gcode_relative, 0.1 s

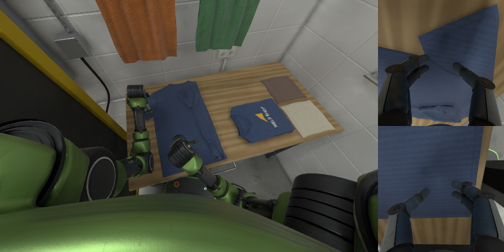R 296 69 874, 7 -7 -100, -91 -41 -3, 42, tips 0 -30 145, 12 28 147, -12 29 147. L 557 351 856, 1 -5 -100, 86 50 -1, 45, tips 0 31 145, 12 -31 147, -12 -31 147. Base. Head 8 62. Camera 96 10 1550, 46 6 -88, 14 -99 0

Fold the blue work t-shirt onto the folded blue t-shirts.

T1 G91 G1 X-15.9 Y11.3 Z-3.3 A0.9 B0.5 C1.6 S41.9
T2 G91 G1 X1.3 Y12.1 Z-1.3 A0.0 B0.6 C1.2 S44.9
